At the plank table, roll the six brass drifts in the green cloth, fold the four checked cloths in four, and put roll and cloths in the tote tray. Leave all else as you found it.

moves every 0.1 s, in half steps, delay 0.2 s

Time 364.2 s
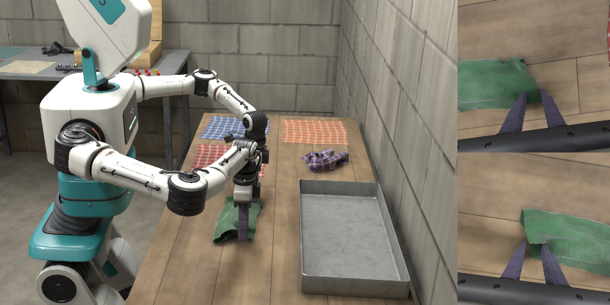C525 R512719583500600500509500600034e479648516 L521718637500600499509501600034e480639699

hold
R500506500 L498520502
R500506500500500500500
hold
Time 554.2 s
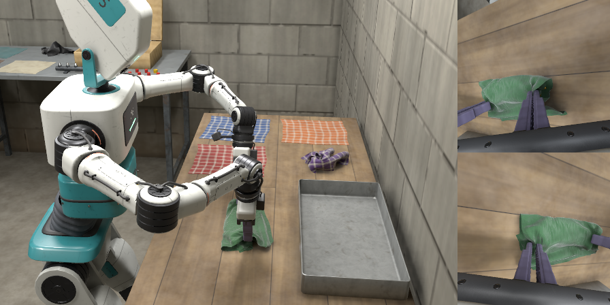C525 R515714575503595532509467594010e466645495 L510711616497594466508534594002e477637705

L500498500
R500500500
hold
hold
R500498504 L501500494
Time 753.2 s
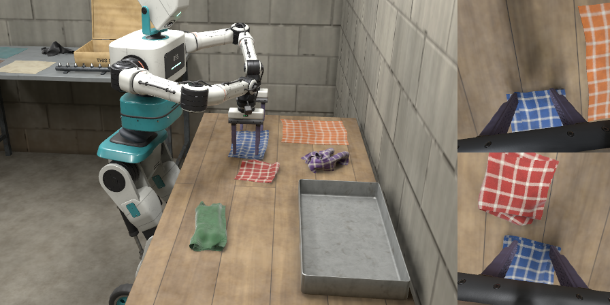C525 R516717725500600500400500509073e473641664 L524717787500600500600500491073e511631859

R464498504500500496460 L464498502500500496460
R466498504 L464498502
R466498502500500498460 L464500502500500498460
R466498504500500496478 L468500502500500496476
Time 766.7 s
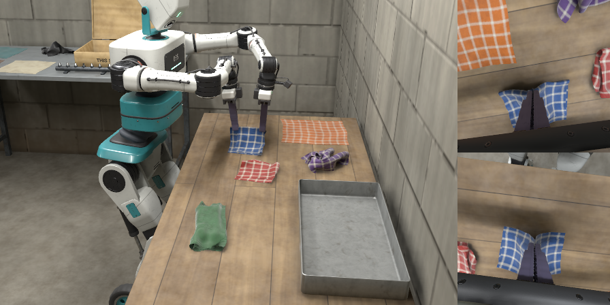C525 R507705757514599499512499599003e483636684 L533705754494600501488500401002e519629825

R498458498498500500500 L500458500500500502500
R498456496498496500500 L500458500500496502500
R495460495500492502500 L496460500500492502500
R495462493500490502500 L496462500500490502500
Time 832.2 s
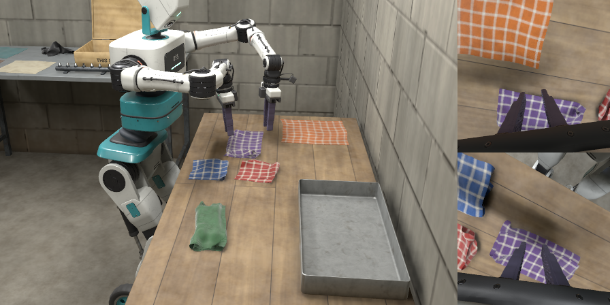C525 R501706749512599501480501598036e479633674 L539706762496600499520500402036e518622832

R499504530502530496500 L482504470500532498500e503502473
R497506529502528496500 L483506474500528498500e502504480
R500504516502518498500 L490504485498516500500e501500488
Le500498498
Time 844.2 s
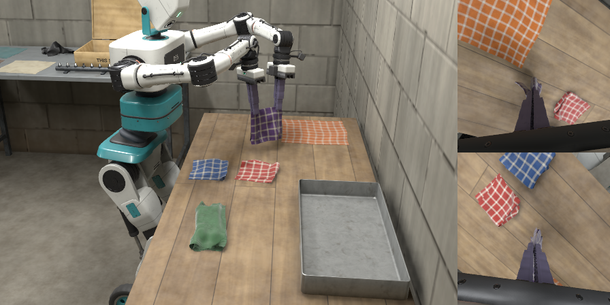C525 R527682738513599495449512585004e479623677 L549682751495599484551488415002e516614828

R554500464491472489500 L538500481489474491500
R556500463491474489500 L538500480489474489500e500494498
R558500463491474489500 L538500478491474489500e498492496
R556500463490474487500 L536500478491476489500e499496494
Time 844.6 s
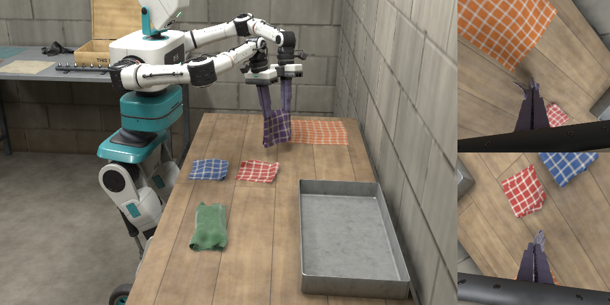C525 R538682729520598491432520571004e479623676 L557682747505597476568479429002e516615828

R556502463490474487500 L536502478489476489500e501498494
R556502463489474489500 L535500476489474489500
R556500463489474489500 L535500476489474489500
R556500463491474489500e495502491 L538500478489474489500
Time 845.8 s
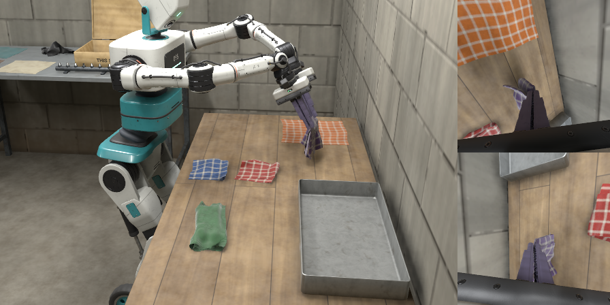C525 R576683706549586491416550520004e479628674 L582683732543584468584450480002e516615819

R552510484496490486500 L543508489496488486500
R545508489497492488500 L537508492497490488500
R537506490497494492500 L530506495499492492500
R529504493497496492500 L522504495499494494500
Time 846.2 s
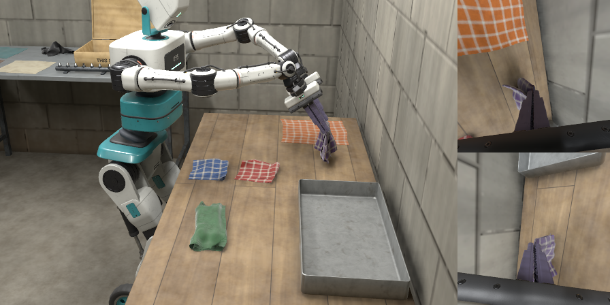C525 R589686703558581493419558510004e481632677 L592686729554579471580441490002e516618812

R513502494500498496500 L512502499
R504500498 L504500500
hold
L500500502
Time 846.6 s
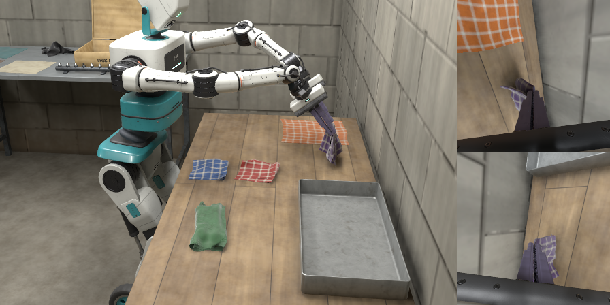C525 R594686702561579495421561507004e482634680 L596686728557577472579439493002e516620808

hold
hold
hold
hold
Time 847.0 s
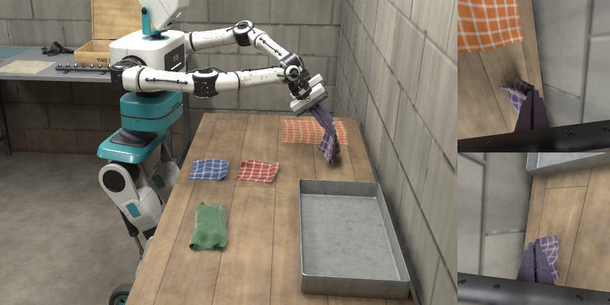C525 R594686702561579495421561508004e482634680 L596686728557577472579439493002e516620808

hold
hold
hold
hold
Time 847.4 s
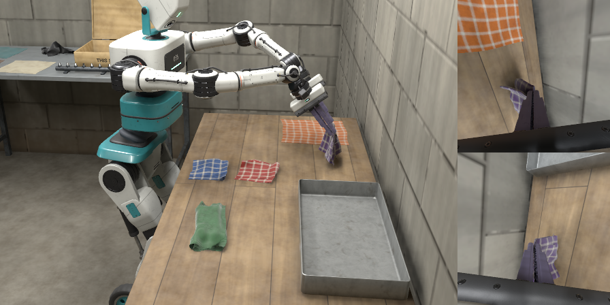C525 R594686702561579495421561508004e482634680 L596686728557577472579439493002e516620808

hold
hold
R498510500500500498500 L498508502500500498500
R496518500e499502492 L498516500
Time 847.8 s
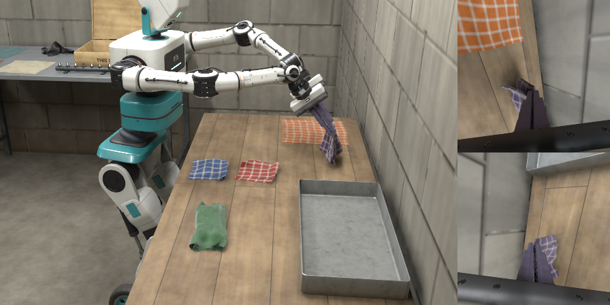C525 R594686702561579495421561508004e482634680 L596686728557577472579439493002e516620808

R494522499500500498500 L494522501500500498500
R490522499 L488524501
R482522500500500498500 L480522502500498498500
R476518501 L474518503
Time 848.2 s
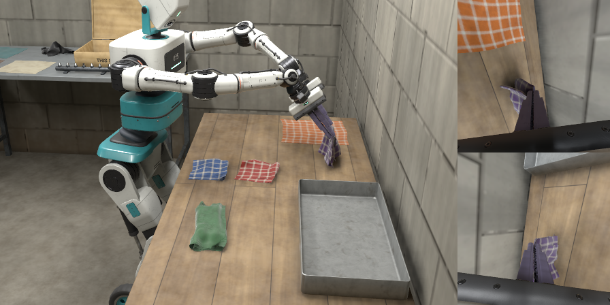C525 R593690702562578495422562508004e481635678 L595690728558576471578437493002e516620809

R470514501 L470512503
R468514502 L470512503
R470514501 L470514503e497488506
R470516501e490498479 L472516503e496488502
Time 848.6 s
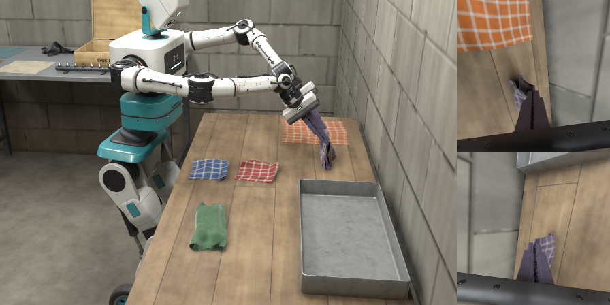C525 R588693702563578495423563508004e478636672 L590693728559575472577437493002e517619811

R472518501498500502500 L472518503500500502500
R474518501500500504500 L474520503500500504500
R474522503501500506500 L474522505503500506500
R476524503 L474522503
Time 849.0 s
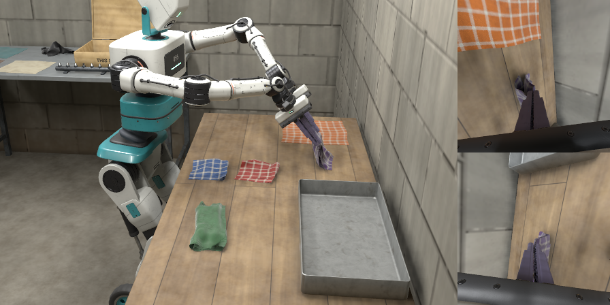C525 R581697703562578494422563507004e476637667 L583697729559576472578437493002e516617812

R474524501500500504500 L474522503500500504500
R474522501500500504500 L476524503500500504500
R476522501498500504500 L476524503500500504500
R476524501499500506500 L476522503500500504500
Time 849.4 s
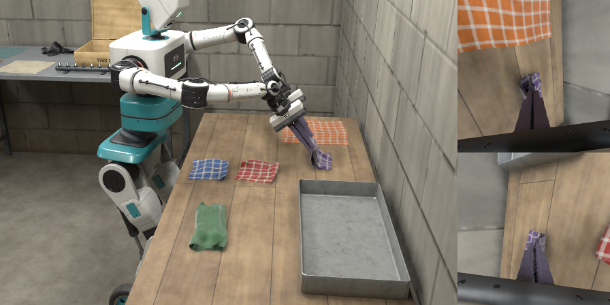C525 R575702703560580495420560508004e474638664 L578702730556578472580440493002e516618812

R476526501501500506500 L476524503501500506500
R476526501501500506500 L476526503501500508500
R476526503501500508500 L476526503501500508500
R478524501501500508500 L476524503501500506500e500502498
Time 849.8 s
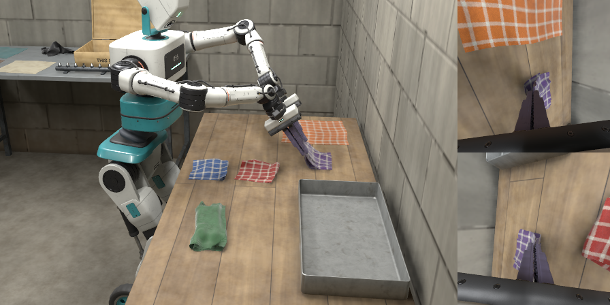C525 R570707704557582495418557508004e472640662 L573707730554580472581443492002e517620813

R478524501501500506500 L476522503501500506500e500500496
R478522501499500506500 L478522503501500506500
R478520501499500508500 L478520503501500508500
R480518502501500508500 L480516504501498508500
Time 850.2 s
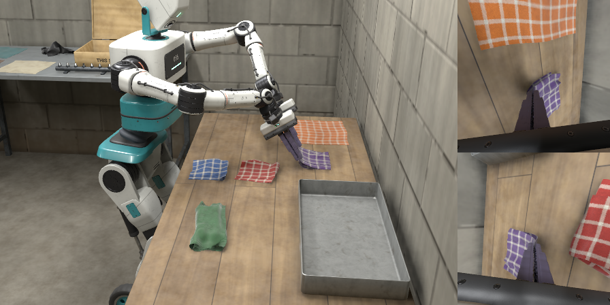C525 R565713704553585496415553508004e471642661 L567713731549583473585447492002e517621813

R482514500501502506500 L482514502501498506500
R484512500499502506500 L484512502501500506500
L490508501
R498502500500500502500
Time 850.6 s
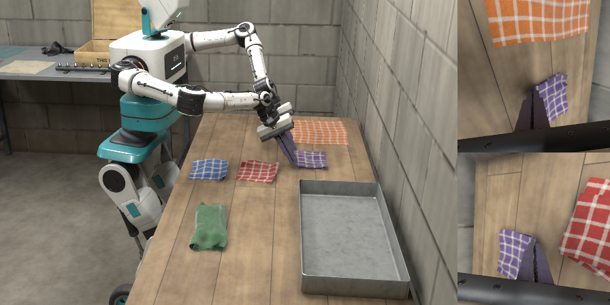C525 R560717705548588496413548509004e471643661 L563717731545585473587452492002e517622813

hold
hold
R496502500501500510514 L496500502501500510516
R490502499500500518500e514490518 L490502503502500520500
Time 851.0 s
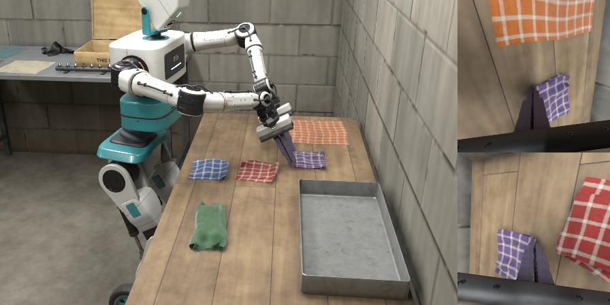C525 R560717705547588496412547509004e471643661 L562717731544586473588453492002e517623813

R486500502501500522500e514488520 L486502504503500522500
R484502502503500522500e510492515 L484502502503500522500
R482504500502500520500 L480504502501500522500
R482502502500500518500 L480500498500500520500
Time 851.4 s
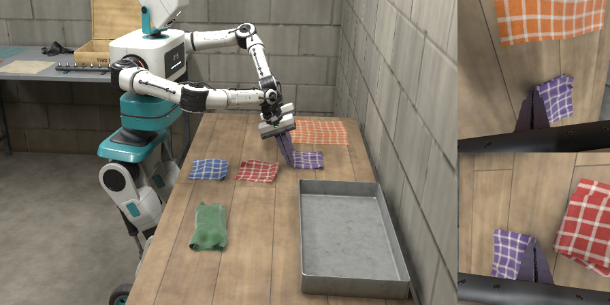C525 R557718705535594497407535509010e473642664 L560718732532591475593465491012e518624814

R488498503499500512500 L488498499
L496502500500500504500
hold
hold
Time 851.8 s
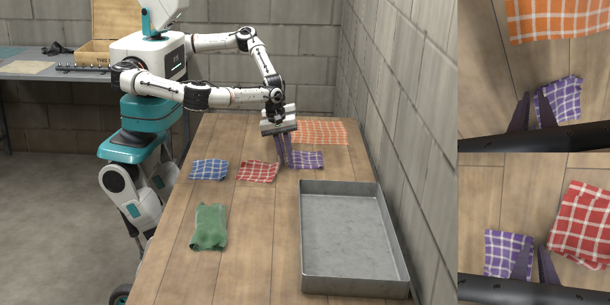C525 R554718705524597498403524509018e475641667 L557718732522594475597476491018e518627814

R498490500 L500490500
R498480500500500502500 L498478502502500502500e498482498
R498472500500500504500 L498472502504498502500
R496472502 L498472502504498502500
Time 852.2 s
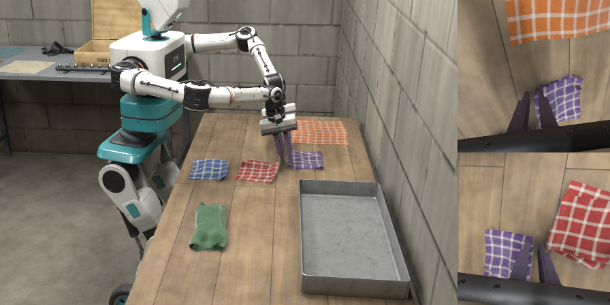C525 R554717705524597498403524509018e475641667 L556717732521595475597477491018e518627815

R496472502500500502500 L498470502504500504500
R498472500500500504500 L496472502502500504500
R500482500 L498484500
L500494500
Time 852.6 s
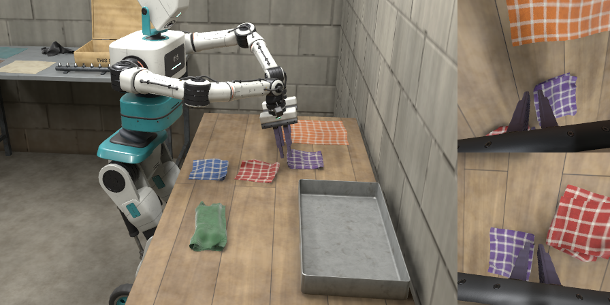C525 R553710706522598498403522509018e475638667 L556710732519596479597479491018e518623814

R500500500 L500500500
hold
R498500500500500500516 L498500504502498502540
R495496505500500502500 L498496520502486504540
R489492507 L498490536501472506540
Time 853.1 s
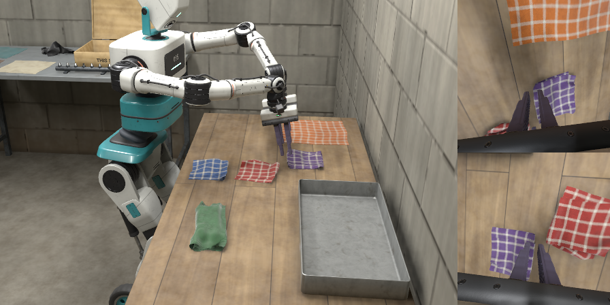C525 R553709706521598498403521509018e476637667 L556709732519596479597479491018e518622814

R487488510500500504500 L497490547501468508540
R487488508500500504500 L495490545501468510540e499484524
R487490510500500504500 L497490543501468510540e497480523
R487490508500500504500 L497490545501468510540e497484525
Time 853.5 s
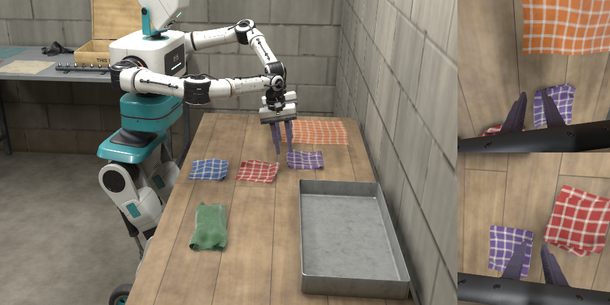C525 R551707707519598498402519509034e476636667 L555707739518597483598483507043e517620818

R487488510500500504500 L497490545501468510540e497488525
R487488508500500504500 L497490545501468510531e497488525
R487490508501500506500 L495488545501468510500
R487492510 L495490545503468510500
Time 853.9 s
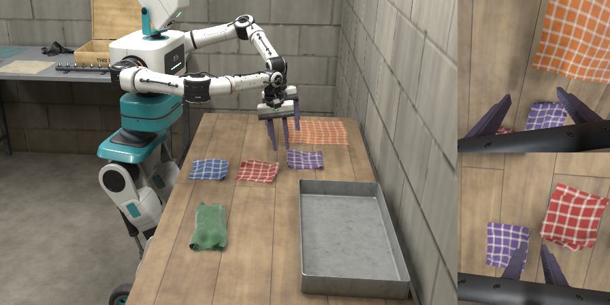C525 R548705709516599499402516509034e476634667 L555705749514598487594490532113e517616824

R487492512500500504500 L497492545503470510500
R487492508500500504500 L499490544501470510500
R487492510500500504500 L499492542501468508500
R487492512500500504500 L501498544503468508500
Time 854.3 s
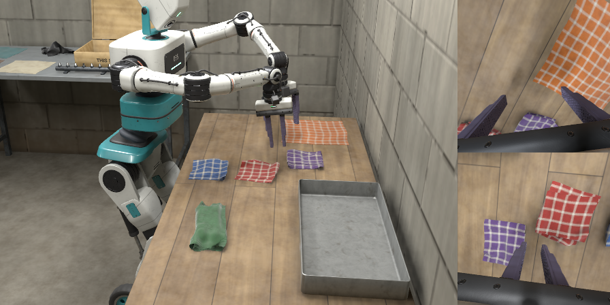C525 R545703711513599499401513509034e476633668 L554703759510599492584496554125e516614830

R487492514500500504500 L505504544503468506500e494494521
R485494514501500506500 L509510543501468506500e496496519
R486494516501500506500 L511512543500468504500
R486494516500500504500 L513514543502468504500
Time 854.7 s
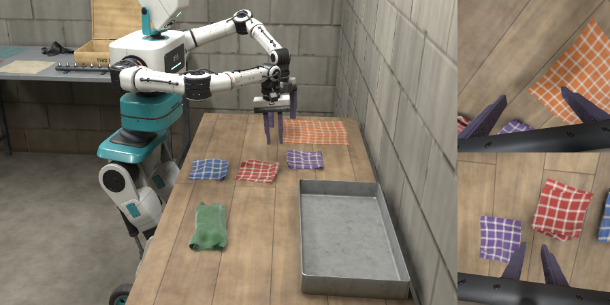C525 R543701713510599499401510509034e476633668 L554702768506600494571500571125e515613835

R484496516500500504500 L513516543502468504500
R486496516501500506500 L511516543502466504500
R488496518501500506500 L511516545502466504500e499518524
R488496516501500506500 L513516543502468504500e499522524
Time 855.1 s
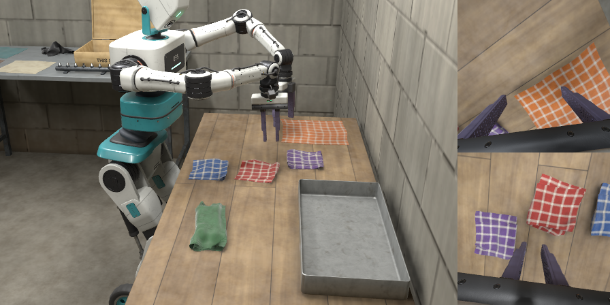C525 R539700717506600500401506510034e477632669 L557705778504600496548501588125e514614840

R487498514 L513518541502468504500
R489498513500500504500 L512518537502468504500
R489498513500500504500 L508522533502474502500
R489498511500500504500 L507528525502482502500
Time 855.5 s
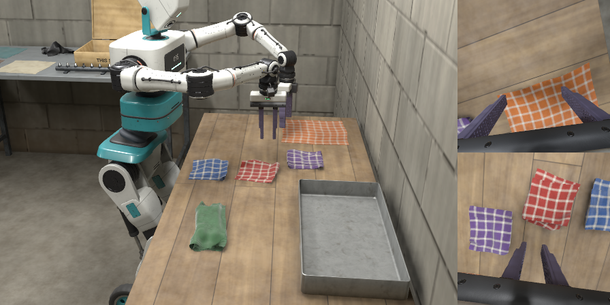C525 R537699720503600500400503510034e478632671 L560709788501600499524501597125e514618844

R491498507 L504536516500490502500e505532507
R496498504 L503542506
L500536504
L500524500
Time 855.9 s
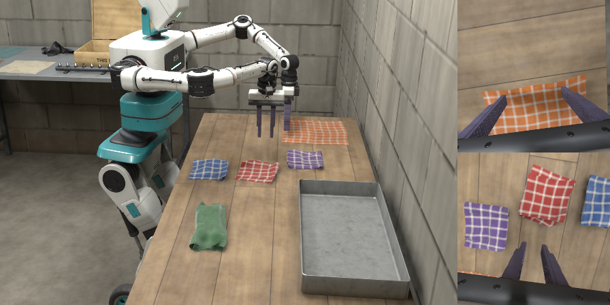C525 R534698723500600500400500510034e478632672 L561715793500600500509500600125e515622846

L500512498
hold
L500504500
hold
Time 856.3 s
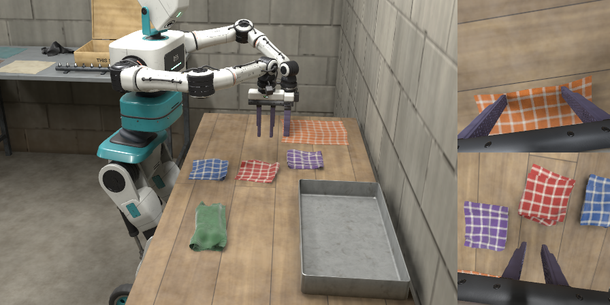C525 R534698723500600500400500510034e478632672 L561720794500600500509500600125e515626846

L498504500
L490504499
L478504499
L468504498500500500500
L459504497
L453504497
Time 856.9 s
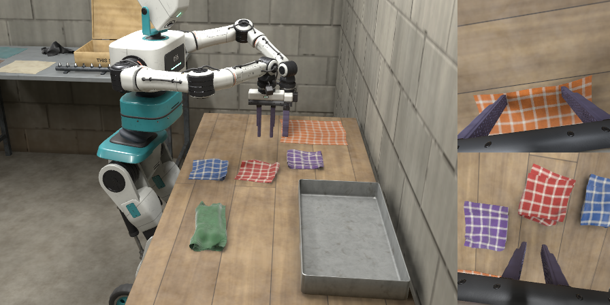C525 R534698723500600500400500510034e478632672 L560721794500600500509500600125e515625847

L449504498
L449504496
L449504496
L449504496
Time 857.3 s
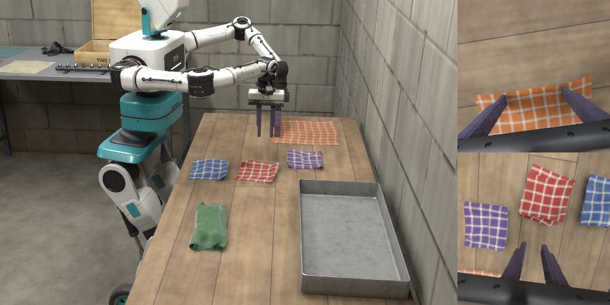C525 R534698723500600501400500510034e478632672 L550721793501600500509500600125e513623851

L449504498e492508521
L449504498
L447504496
L447504496
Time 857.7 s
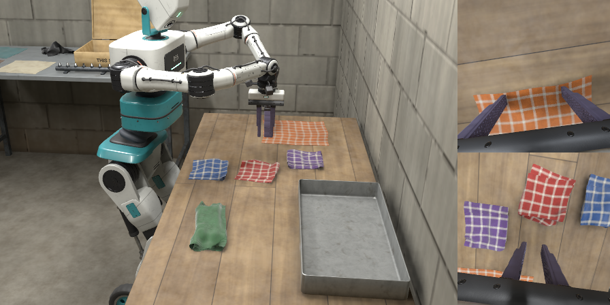C525 R534698723500600501400500510034e478632672 L541720792501600500509500600125e511623855

L447504496
L449504498
L449504498
L449504498e498494500
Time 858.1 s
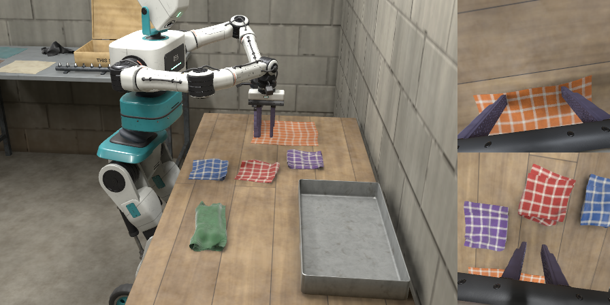C525 R534698723500600501400500510034e478632672 L530721791501600500509500600125e510623857

L449504498
L451504496
L455504497
L464504498
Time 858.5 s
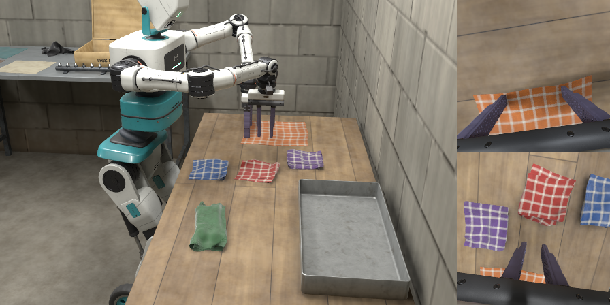C525 R534698723500600501400500510034e478632672 L519721790501600500509500600125e510622858

L472504499
L484504500
hold
hold
